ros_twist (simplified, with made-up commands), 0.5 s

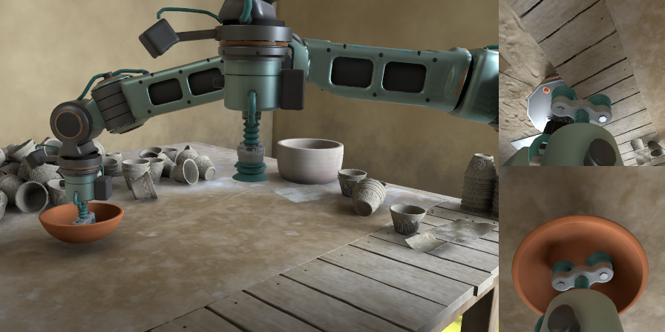R 740 -350 24, 1 -1 -100, 0 -100 1, 0. L 459 -13 216, 0 0 -100, 0 -100 0, 40. Camera 460 443 323, 0 -98 -22, -100 0 2

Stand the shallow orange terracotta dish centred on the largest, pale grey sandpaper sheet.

right_twist: {linear: {x: 0.001, y: 0.000, z: 0.025}, angular: {x: 0.02, y: -0.01, z: -0.01}}
right_gripper: {position: 0.000}
left_twist: {linear: {x: 0.000, y: 0.000, z: 0.000}, angular: {x: 0.00, y: 0.00, z: 0.00}}
left_gripper: {position: 0.040}
